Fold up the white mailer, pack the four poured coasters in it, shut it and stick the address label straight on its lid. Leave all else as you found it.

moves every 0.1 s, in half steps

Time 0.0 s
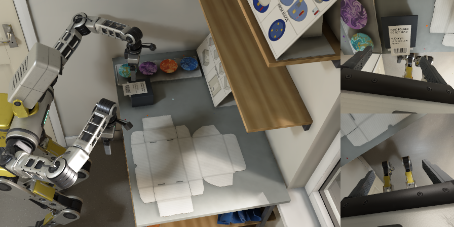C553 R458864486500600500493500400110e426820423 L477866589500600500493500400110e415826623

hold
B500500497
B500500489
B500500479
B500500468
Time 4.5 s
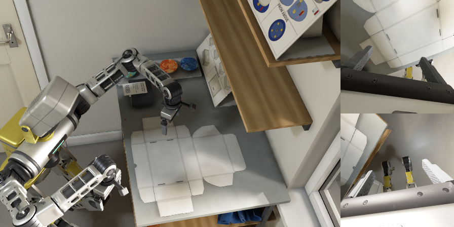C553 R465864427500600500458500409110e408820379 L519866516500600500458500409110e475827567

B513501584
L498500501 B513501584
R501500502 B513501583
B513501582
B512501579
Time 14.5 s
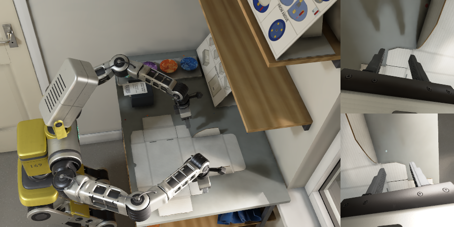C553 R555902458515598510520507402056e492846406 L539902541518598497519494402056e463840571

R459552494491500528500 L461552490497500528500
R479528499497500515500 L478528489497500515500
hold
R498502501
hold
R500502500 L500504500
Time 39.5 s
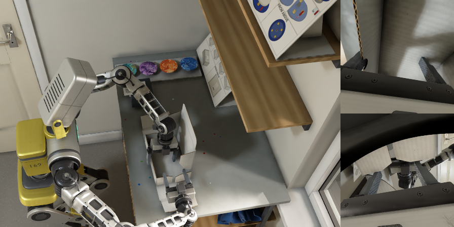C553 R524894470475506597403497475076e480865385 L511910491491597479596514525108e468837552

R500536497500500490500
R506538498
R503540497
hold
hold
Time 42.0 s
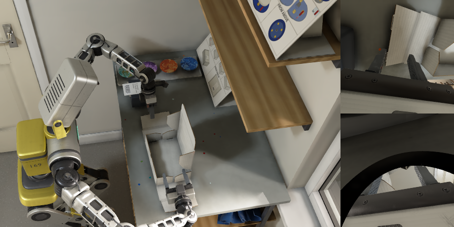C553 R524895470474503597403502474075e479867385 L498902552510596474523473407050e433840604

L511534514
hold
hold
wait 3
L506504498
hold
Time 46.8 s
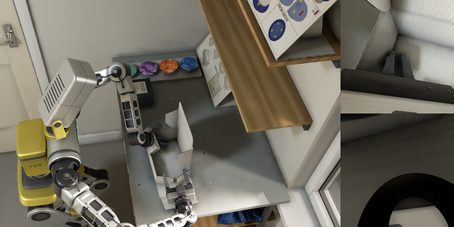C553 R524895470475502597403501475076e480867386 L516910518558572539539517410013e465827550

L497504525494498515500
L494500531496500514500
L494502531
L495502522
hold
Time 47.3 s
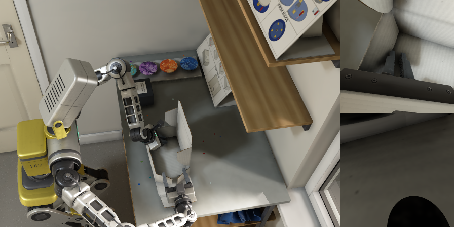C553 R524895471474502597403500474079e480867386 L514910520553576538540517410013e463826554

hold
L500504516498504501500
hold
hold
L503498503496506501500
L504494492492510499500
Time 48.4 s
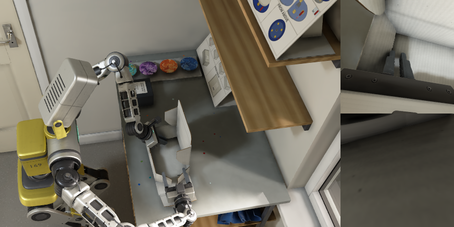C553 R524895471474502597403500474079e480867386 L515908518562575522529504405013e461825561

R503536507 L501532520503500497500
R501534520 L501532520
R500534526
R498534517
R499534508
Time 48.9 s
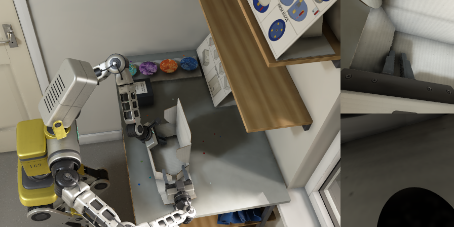C553 R524895475475503597403500475075e481867387 L514910520561575526530508405014e462826560

hold
hold
hold
R501534502 L506504498495502497500
R502534499 L505494491493502498500
L505472491489506499500
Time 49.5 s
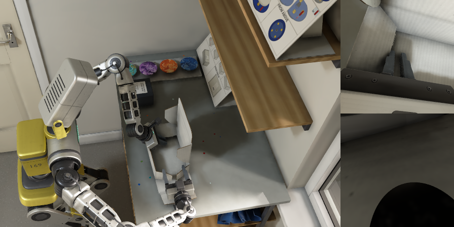C553 R524895475475503597403501475076e481867387 L515909518561576524530506405014e462826560

L504456499487508497500
L502464519490508498500
L499484531494504499500
L501496530
L502498522502500499500
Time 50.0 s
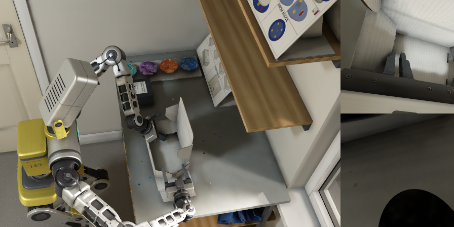C553 R523895476475503597403500475077e481867387 L514904520562577515525499403011e457823568

L502498519
hold
L503502516
R501534489 L504522505504498499500
R501534492 L504542492504496502500
L505540491503496516500
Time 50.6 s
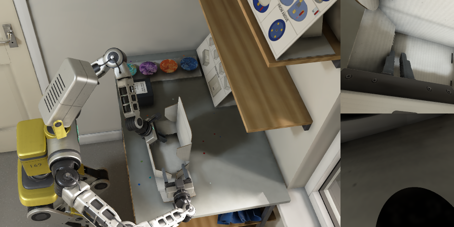C553 R523895477475503597403500475076e481867387 L515908520562577518527501404014e459825565

R501534492 L503524495498496530500
L503510500495498529500
L503506503494500525500
L503506503495500522500
L501504504495500519500
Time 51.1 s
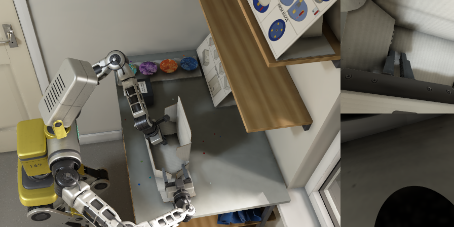C553 R523895477475503597403500475077e481867387 L515910519542589516528504404013e461828566

L501504504497500513500e500500503
hold
hold
hold
R502530493 L503514500501502502500
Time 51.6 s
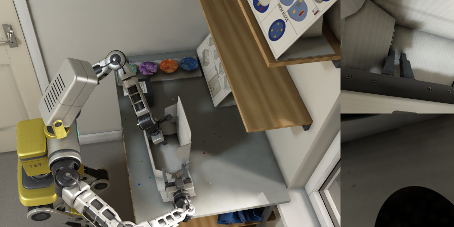C553 R523895477475503597403500475077e481867387 L515910519537592514528504404013e461828566

R505526496 L502524496
R503524500 L502526496
R502520506 L500530497
R500520513 L500532497
R498520517
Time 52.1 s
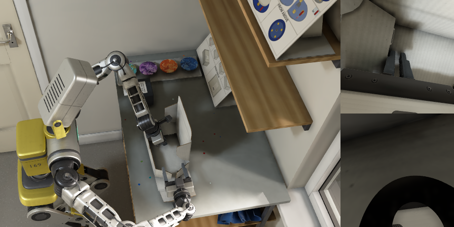C553 R523895478475505597403501475076e481867387 L515911519538591515527505404012e461829565

R498522520
R498524520
R499532511
R501538502e505502506 L500528497
R503540497 L502514496
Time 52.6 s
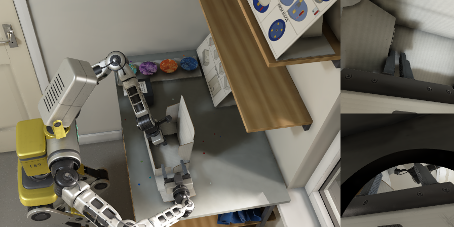C553 R522895481475504597403502475075e482867389 L515911519538591515527505404012e461829565

L502500490
L506492472494502502500
L509484457492504499500
L500454464487506497500
L489422480485506497500
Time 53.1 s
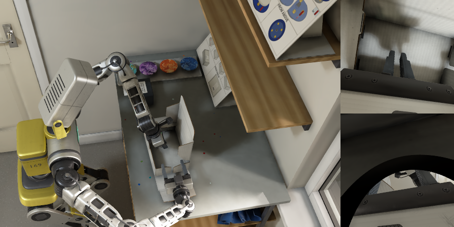C553 R522895481475503597403502474074e482867389 L515906512538592509525499403014e461827564

L485404497485506497500
L486412501487506497500e462460539
L493446503
L500482500
hold
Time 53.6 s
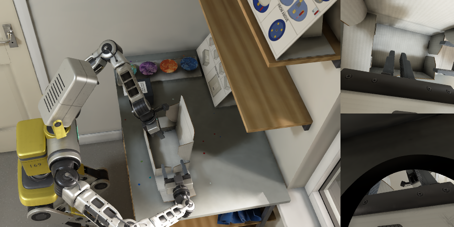C553 R522895481474503597403502474074e482867389 L511888512541591500521490403014e454820572

hold
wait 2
L504504502
L504506502
L504506502498500501500
hold
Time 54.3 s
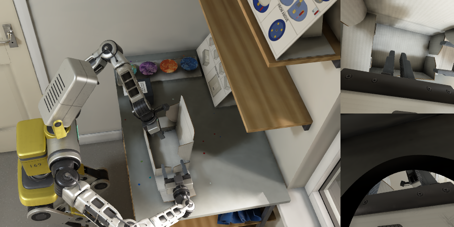C553 R522895481474503597403502474074e482867389 L511889512541591499521490403014e454820572

hold
hold
L493498529497502503538
L482494561493504503500
L478494584488504504500
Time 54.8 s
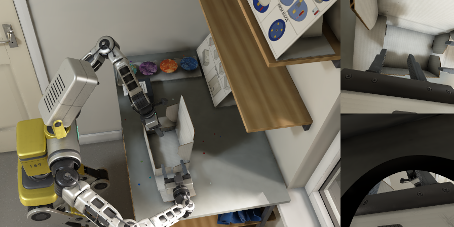C553 R522895481474503597403502474074e482867389 L508888520540592495519487403052e450821579

L478500590489504506500
L478514584489504506500e439526577
L482530571491502505500
L493544542
L502552509
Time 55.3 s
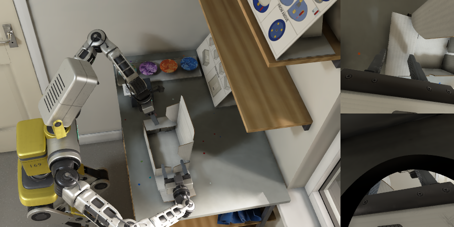C553 R522895481474503597403502474074e482867389 L503894537537592487518480404052e437828597

L511536466
L519518438503500500495
L521528452509498495500
L517542483515494490487e532492464
L514550504517494486500e525496470
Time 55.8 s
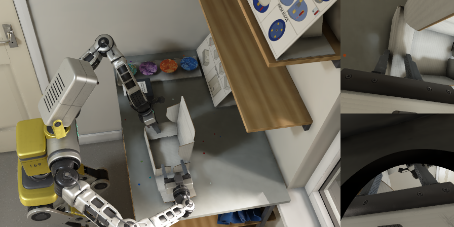C553 R522895481475503597403502475075e482867389 L507901530542591497520488403036e446827589

L516554507517496486490
L515548516516494487490
L514542517514494489480
L512530521512494490500
L516528520510494490500
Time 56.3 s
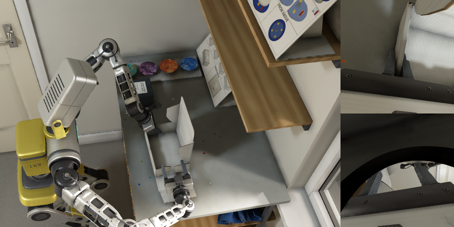C553 R522895481475503597403502475075e482867389 L508908533552585511524498403011e451828584

L524528520507496492500
L528526519503498495500
L523530515503498495500
L518536513503496495497
L516542513502496496500
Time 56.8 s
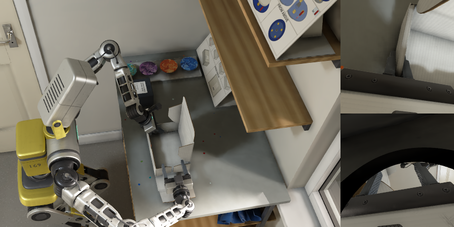C553 R523895481476503597403502476075e482867389 L511909534557581513523499403010e452830583

L516548513
hold
L514548514
hold
hold
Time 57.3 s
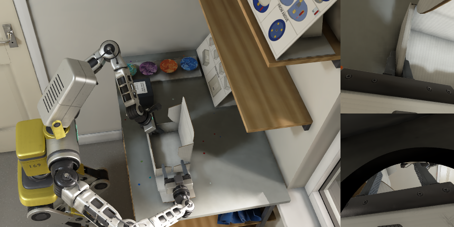C553 R523895481476503597403501476075e482867389 L511909534557581513523499403010e452830583

hold
hold
R503522497492504499500 L510538510502502499500
R506506498492508499500 L505530506503506500500
R506490498 L504520505
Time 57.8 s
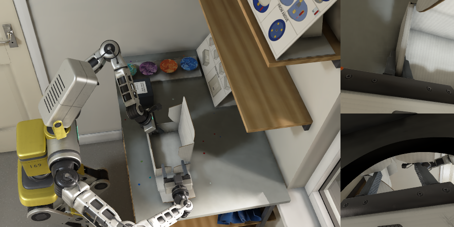C553 R523894481479506598402501479077e481866387 L511910534556582512521500402009e452830583

R504480499496502501500 L504512505500502500500
R504480502 L504510505
R501494502 L504512505
L505526506
L505540506501502494500
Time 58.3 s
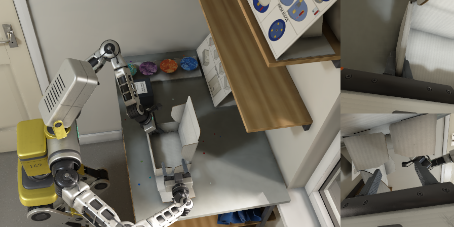C553 R523891481479507598402501479077e480864386 L511910534556582511521499402009e451830584

L505544506
L503544507502500496500
hold
hold
hold
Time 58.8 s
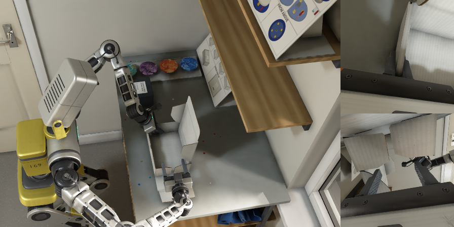C553 R523891481479507598402501479077e480864386 L511910534557582511521499402009e451830584

hold
hold
R507504502
R507506502
hold
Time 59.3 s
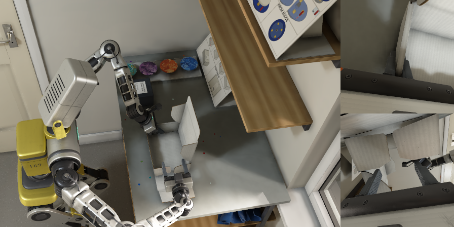C553 R523891481479507598402501479077e481864386 L511910534557582511521499402009e451830584

hold
hold
hold
hold
hold
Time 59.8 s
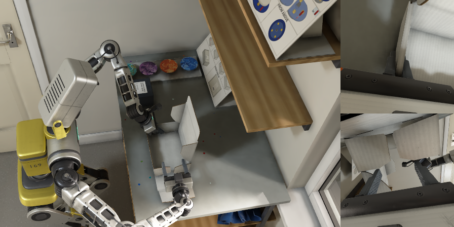C553 R523891481479507598402501479077e481864386 L511910534557582511521499402009e452830584

hold
hold
hold
hold
hold
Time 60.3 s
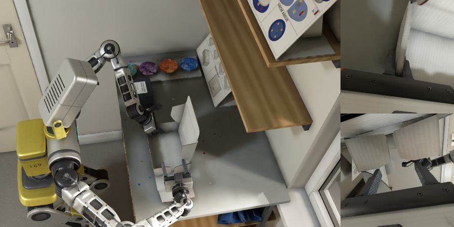C553 R523891481479507598402501479077e481864386 L511910534556582511521499402009e452830584

hold
hold
hold
hold
hold
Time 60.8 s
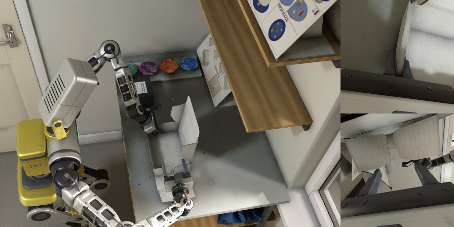C553 R523891481479507598402501479077e481864386 L511910534556582511520499402009e452830584

hold
L503540510510494497511e521512481
L503538516517490499519
L501538520520488499500
L502538519519486498500
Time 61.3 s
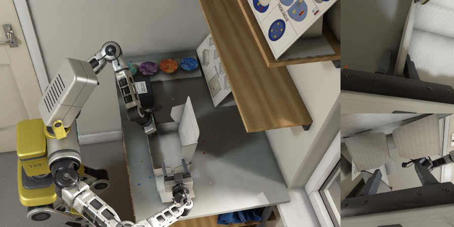C553 R523892481479507598402501479077e481864386 L511910535553582521525508403028e454828580

hold
L505538509
L505538509
hold
L505538509508496494500
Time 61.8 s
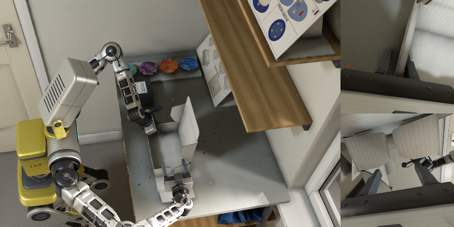C553 R523891481479507598402501479077e481864386 L511910536552582523526510404028e454828579

hold
hold
L507532497497502493500
L510522487487510493500
L510504487488510492500
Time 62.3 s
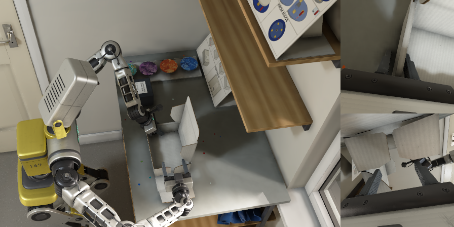C553 R523892481479507598402500479077e481864386 L511910534553584513522502402028e453829581

L511486494
L510484500502500493500
L506490501
hold
L500498500500500497500
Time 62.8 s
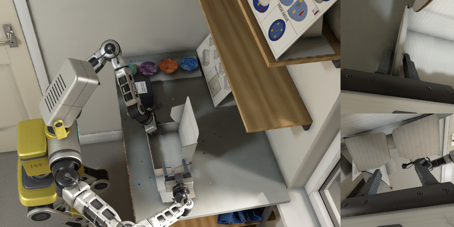C553 R524892481479507598402500479077e481864386 L512908533556582513521501402028e452828582

hold
R501502494 L501502502500500500490
R505500468497498497500 L503506500499500498500
R511498440495496491474 L504510499497500500479
R511498437484490474500 L503514500
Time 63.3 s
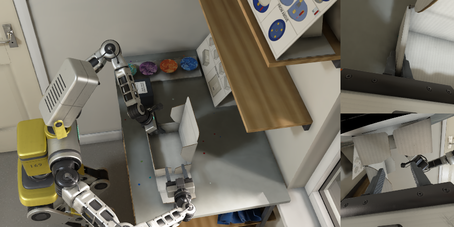C553 R525891473478511597403505477051e479863384 L513908533557582512521500402010e452829583

R507502448475484459500 L501520502
R505506455470482450500e495460491 L500530500
R506510457469480448500 L500536500500500500497
R507508458467480450500 L498532501
R510508458467480450500
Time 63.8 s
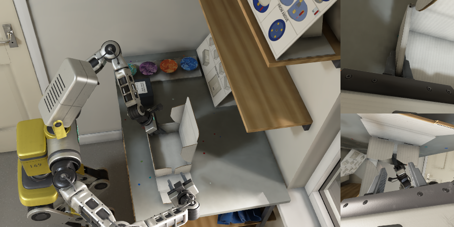C553 R526892461476548585419537456051e477855382 L513909533557581512521500402010e452830582

R510508461469478448500
R508510462470476450500
R508514465470472453500
R506518469469466455500
R502524478472460459500
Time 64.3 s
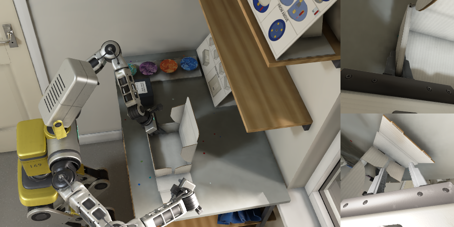C553 R528895451485577562456551426051e475849380 L513909533557581512521500402010e452830582

R501528482473458463500
R500528484474456464500e508484509
R500526484474456464500
R503526485472458466500
R503524485475462469500
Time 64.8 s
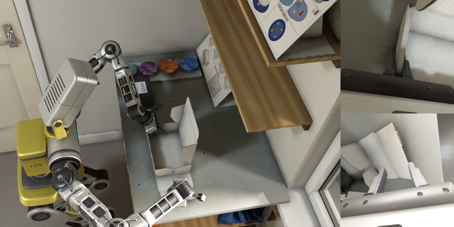C553 R527902447494593536505537407051e476846381 L513909533557581512521500402010e452830582

R504518489481468477500
R504514492486478483500
R502510496492488491500
hold
hold
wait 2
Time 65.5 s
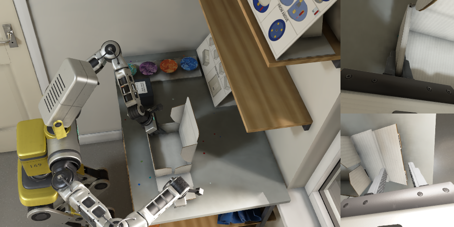C553 R527904445500596528522528406051e475846381 L513909533557581512521500402010e452830582

hold
hold
R500502500
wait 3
R503524507
R504544515
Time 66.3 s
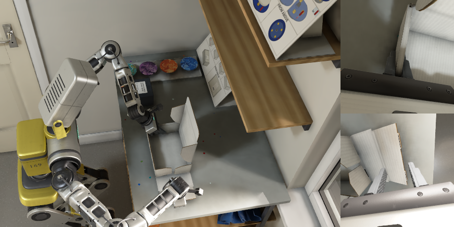C553 R527906445500596528521528406051e475846381 L513909533557581512521500402010e452830582

R500538523
R498510530500500500494
R495474529503500500500
R495448529507498502488
R493438542507498502500e504472512
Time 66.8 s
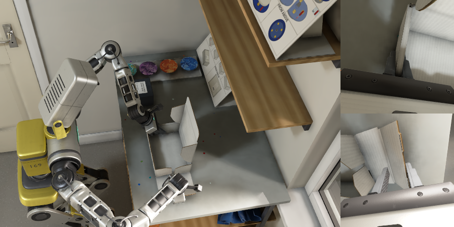C553 R526905451499595530521529407039e477846383 L513909533557581512521500402010e452830582

R492434550504500499500
R487436564500500487500
R486444575497500477500
R481454582492502471500
R477462586486504470500
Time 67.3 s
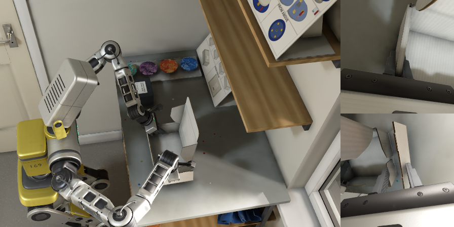C553 R522889468514595528525524406039e480837390 L513909533557581512521500402010e452830583

R476474588487504472500e524446565
R481486588492504471500
R487502583499502473500
R490520580505500478500
R502544560510498484500
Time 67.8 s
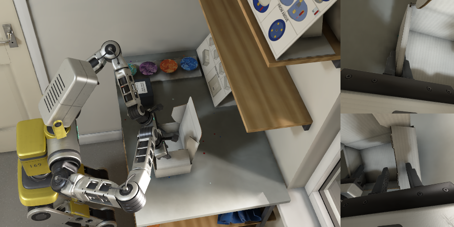C553 R517886490539590522526512404039e486827407 L513909533557581512521500402010e452830582

R514562540514496492500
R524574514505498496500
R529580495493504498500e516526520
R528580477482510497500
R525574467476514496476
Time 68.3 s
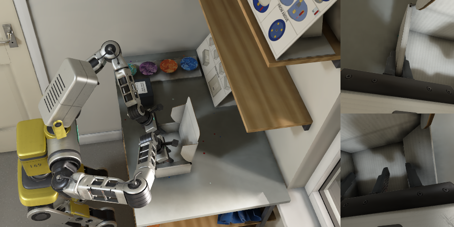C553 R522904493544588520525509404039e491833414 L513909533557581512521500402010e452830582

R519546467477512493500
R513520469479510494500
R513504469482510494500 L498530504
R516500466482512494500 L498530507
R520496464484512493500 L497530513
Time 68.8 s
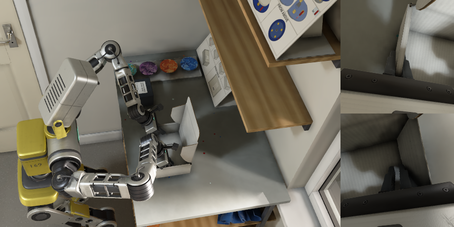C553 R524910486548587500517490402012e493834420 L513909533557581510520498402010e452830583

R521496462487512490500 L494530521
R521498462489512486500 L495530522504498502500
R524500463487512484500 L493530523
R522500467489510486500
hold
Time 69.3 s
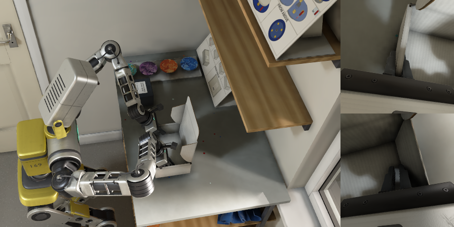C553 R525909484552585493512485402011e493832422 L513909532558581509519497402010e452830583

R520502471
hold
hold
hold
hold
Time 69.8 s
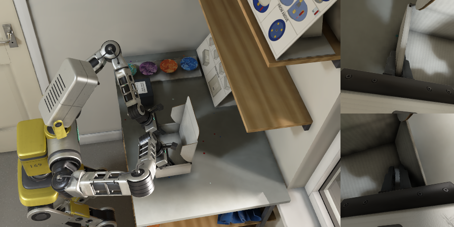C553 R525909483553584492511484402012e493832422 L513909532557581509520497402010e452830583

hold
hold
L493530523
hold
hold
